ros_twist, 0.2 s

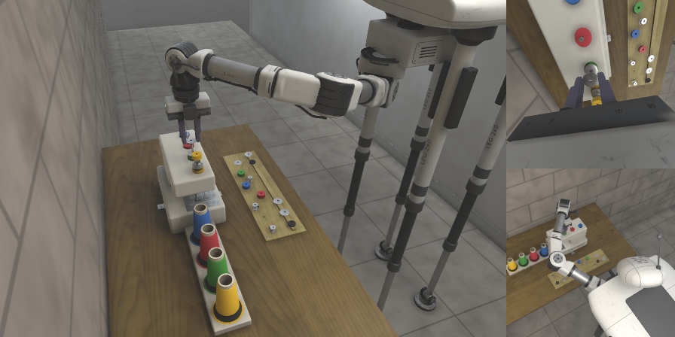R 814 -18 248, 1 0 -100, -100 1 -1, 27. Base. Camera 949 869 775, -27 -77 -58, -94 33 0

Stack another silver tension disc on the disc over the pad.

twist: {linear: {x: -0.002, y: 0.002, z: -0.008}, angular: {x: 0.00, y: 0.00, z: 0.00}}
gripper: {position: 0.000}
cmd_vel: {linear: {x: 0.000, y: 0.000}, angular: {z: 0.00}}
